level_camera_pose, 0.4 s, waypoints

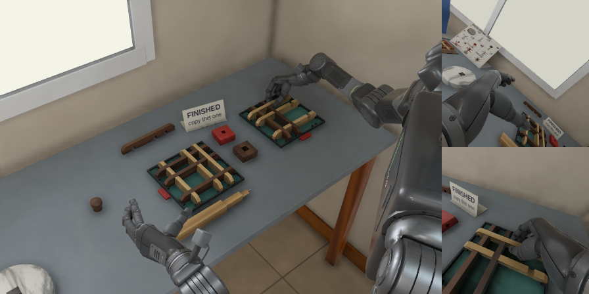R 202 1027 1296, -36 88 -31, -65 0 76, 7, tips 15 38 125, 22 61 125, 5 60 124, -10 40 66, -21 39 60. L -114 779 621, 2 22 97, 99 13 -5, 96, tips 15 12 123, 21 -106 124, 4 -106 125, -13 -107 122, -28 -104 102. Base. Camera 1057, 1 69 72, 100 -2 0
R551757574464588469435500576007t500500500i500500500m500500500r500500500l500500500 L472695405502522597599513495096t500500500i500500500m500500500r500500500l500500500 B500500500

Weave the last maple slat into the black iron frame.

R551757574464588469435500576008t500499500i500501500m500501500 L472695405502522598599513495096
